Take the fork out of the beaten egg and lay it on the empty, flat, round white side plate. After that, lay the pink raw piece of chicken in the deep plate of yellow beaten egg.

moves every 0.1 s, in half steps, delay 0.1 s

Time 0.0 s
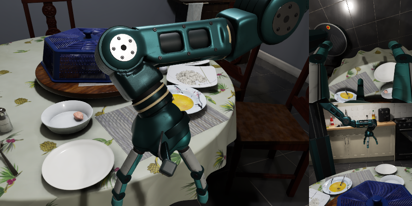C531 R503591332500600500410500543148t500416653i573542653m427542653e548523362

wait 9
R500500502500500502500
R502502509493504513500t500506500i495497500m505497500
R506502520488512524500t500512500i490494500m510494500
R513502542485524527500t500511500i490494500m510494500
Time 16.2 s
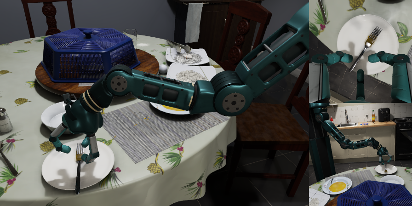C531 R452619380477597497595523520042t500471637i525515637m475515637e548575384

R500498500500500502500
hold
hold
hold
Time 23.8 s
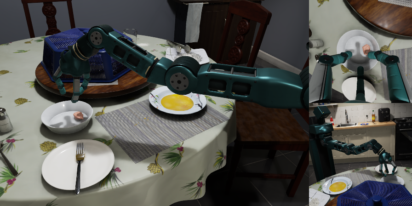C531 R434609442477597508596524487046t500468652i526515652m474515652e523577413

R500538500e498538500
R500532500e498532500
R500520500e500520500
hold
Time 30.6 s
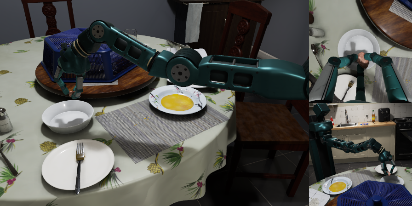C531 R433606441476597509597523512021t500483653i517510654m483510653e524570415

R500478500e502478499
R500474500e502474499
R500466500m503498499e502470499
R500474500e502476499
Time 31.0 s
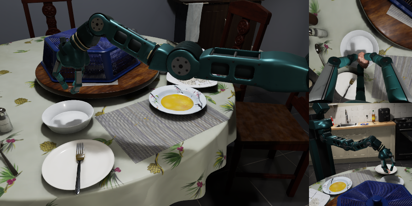C531 R433601442476597509597523512021t500483653i517510654m483510653e524565415

R500484500e502484499
R500484500e502482499
R500474500e502474499
R500466500e502468499
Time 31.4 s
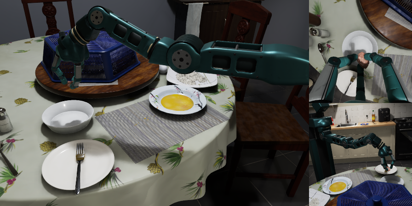C531 R433596441476597509597523512021t500483653i517510654m483510653e524561415

R500468500i497498498e502470499
R500474500e502476499
R500476500e502476499
R500472500t500501500e502472499
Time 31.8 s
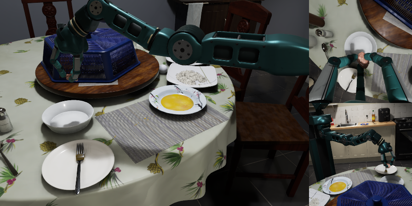C531 R433590441476597509597523512021t500483653i517510653m483510653e524554415

R500468500e502470499
R500472500e502474499
R500478500e502478499
R500476500e502476499
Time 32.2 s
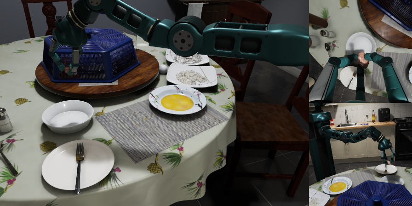C531 R433584441476597509597523512021t500483653i517510653m483510653e524548415

R500470500e502472499
R500470500e502470499
R500470500e502470499
R500474500e502474499
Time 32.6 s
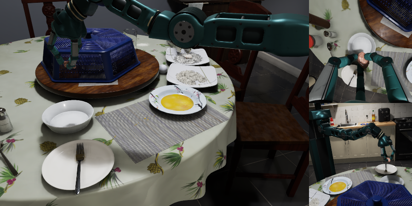C531 R433578441476597509597523512021t500483653i517510653m483510653e524543415

R500484500e502482499
Re502492499
hold
hold
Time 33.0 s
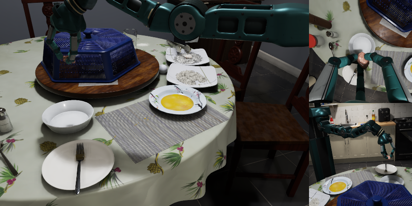C531 R433575441476597509597523512021t500483653i517510653m483510653e524538415

hold
hold
R519506507
R542518514500500498500
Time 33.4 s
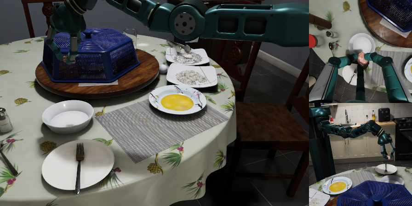C531 R433575441476597509597523512021t500483653i517510653m483510653e524539415

R566532524499500496500
R582536528499498496500
R594542530499498494500
R595542531497498493500
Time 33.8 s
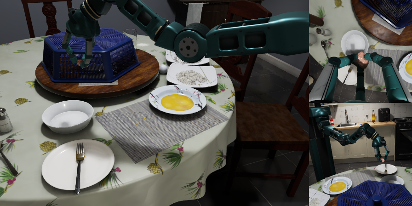C531 R446580446478597509597521512021t500483653i517510653m483510653e529557418

R595542531498496491500
R595544531498496491500
R594544530498498491500
R594542530499498494500
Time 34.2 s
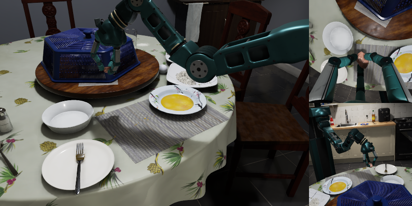C531 R466589452482598508598517514021t500483653i517510653m483510653e540573422

R595542531499498494500
R595542531498498491500
R594542530498498491500
R594542530499496494500
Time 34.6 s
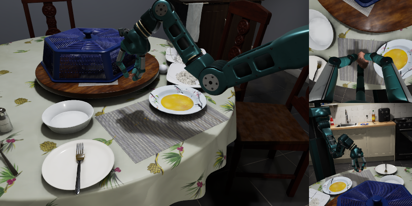C531 R486598459486599507598513515021t500483653i517510653m483510653e552584424

R594542530499496494500
R594542530498498491500m503499499
R592542530498498491500
R590544529499498494500
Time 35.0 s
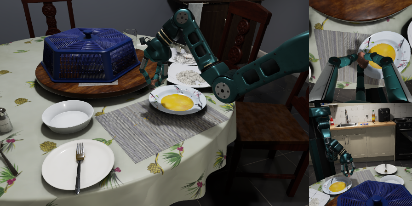C531 R506607465490599506598509517021t500483653i517510653m483510653e564592426

R584550526499498494500
R573556523499498494500
R550560516
R529560509
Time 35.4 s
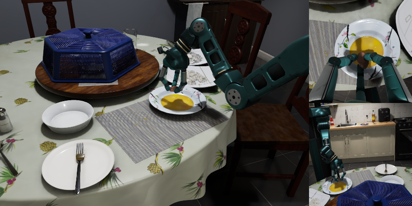C531 R524618471494600506598505519021t500483653i517510653m483510653e575598425

R514548503500500498500
R504536501
R500526500
R498522500
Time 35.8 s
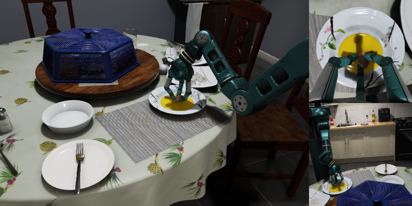C531 R528628472495600506598504519021t500483653i517510653m483510653e579601422

R500512500
hold
hold
hold
